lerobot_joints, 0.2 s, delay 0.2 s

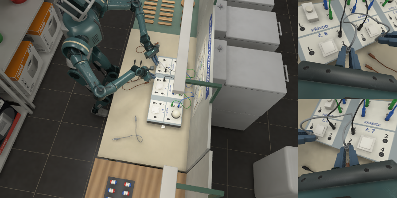R joints 66 47 -80 103 -128 47 33, 562 -136 108, 57 36 -74, 51 -86 -3, 11. L joints 80 25 -99 93 -130 44 51, 568 -9 110, 54 -42 -73, -57 -82 4, 11. Torso joints 406. Base. Camera 642 -1106 1572, -5 47 -88, 99 16 3
{"right_j1.pos": 65.5, "right_j2.pos": 47.5, "right_j3.pos": -80.2, "right_j4.pos": 102.7, "right_j5.pos": -128.1, "right_j6.pos": 46.8, "right_j7.pos": 33.5, "right_grip.pos": 10, "left_j1.pos": 80.4, "left_j2.pos": 25.3, "left_j3.pos": -98.7, "left_j4.pos": 92.7, "left_j5.pos": -130.2, "left_j6.pos": 43.8, "left_j7.pos": 50.9, "left_grip.pos": 10, "t1.pos": 406.1, "forward.pos": 0.0, "left.pos": 0.0, "turn_left.pos": 0.0}

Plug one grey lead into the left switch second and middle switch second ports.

{"right_j1.pos": 62.6, "right_j2.pos": 44.8, "right_j3.pos": -80.1, "right_j4.pos": 99.6, "right_j5.pos": -135.2, "right_j6.pos": 43.2, "right_j7.pos": 35.6, "right_grip.pos": 0, "left_j1.pos": 77.0, "left_j2.pos": 23.1, "left_j3.pos": -98.6, "left_j4.pos": 89.3, "left_j5.pos": -138.5, "left_j6.pos": 41.6, "left_j7.pos": 53.5, "left_grip.pos": 0, "t1.pos": 406.2, "forward.pos": -0.1, "left.pos": -0.3, "turn_left.pos": 0.0}
